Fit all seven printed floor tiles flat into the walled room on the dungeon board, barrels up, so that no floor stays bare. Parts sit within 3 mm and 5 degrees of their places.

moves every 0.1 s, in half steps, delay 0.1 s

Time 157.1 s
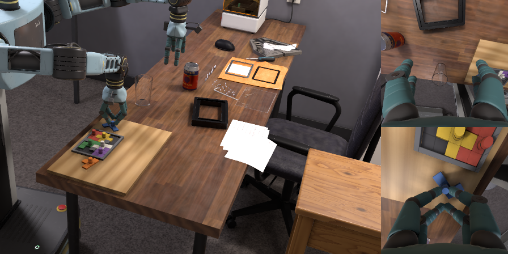C531 R451718620500600500400500501008t518490630i519514631m481506630r481494630e428637551 L501668660500600500483500401112t519566631i519434631m481434631r481566631e441628705

R498480498
R498464498e498478500
R496456500
R496464500
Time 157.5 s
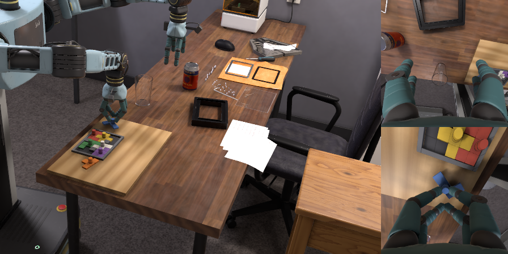C531 R451715619500600500400500501007t518490631i519514631m481506630r481494630e428635551 L501668660500600500483500401112t519566631i519434631m481434631r481566631e441628705

hold
hold
hold
hold
R500490494500504500500
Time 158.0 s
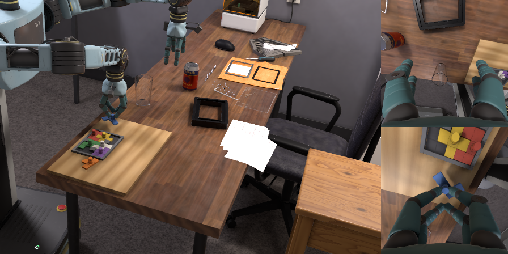C531 R451711620500600500400500501007t518490631i519514631m481506630r481494630e427632551 L501668660500600500483500401112t519566631i519434631m481434631r481566631e441628705

R502482486500512500500
R512482464500534500500
R520488442500560500500
R528496416500586500500e484488442
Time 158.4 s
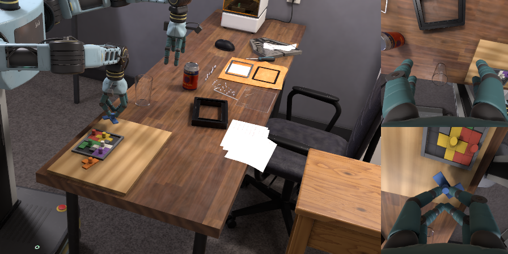C531 R452709618500600500400500508007t518490631i519514631m481506630r481494630e427631549 L501668660500600500483500401112t519566631i519434631m481434631r481566631e441628705

R532498400500600500500e478486432
R532498396498600500500e476488434
R528500406500590500500e478492444
R520506432498566500500e484498462
